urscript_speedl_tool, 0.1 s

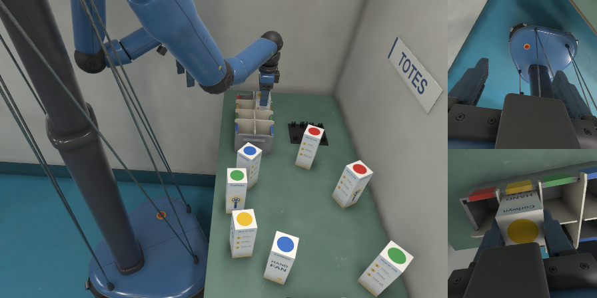R 171 660 958, 0 100 0, -6 0 -100, 55. L -131 607 1011, 0 100 0, 45 0 -90, 94. Base. Camera 806, 2 70 71, 100 -3 0

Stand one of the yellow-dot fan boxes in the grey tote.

speedl(in_tool([0.000, 0.000, 0.000, 0.00, 0.00, 0.00]), a=5) # right
rq_move(55) # right
speedl(in_tool([0.000, 0.000, 0.000, 0.00, 0.00, 0.00]), a=5) # left
rq_move(0) # left
set_base([0.000, 0.000, 0.00])
